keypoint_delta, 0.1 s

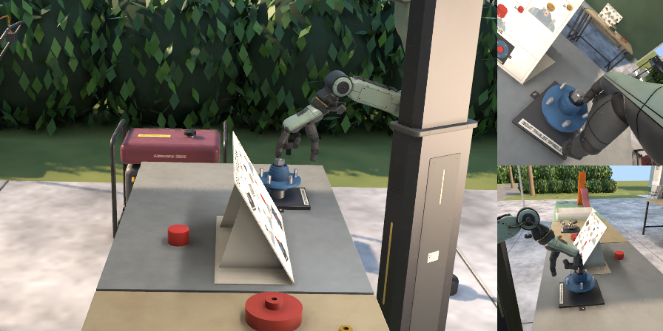R 173 679 2113, 0 100 0, -99 0 -12, 60, tips 19 4 149, 16 113 149, 8 53 89, -13 48 79. Base. Camera 816, 1 32 95, 100 -3 0

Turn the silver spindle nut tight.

R502500498496501500505501500t500500500i503491502m500500500r500500500 B500500500
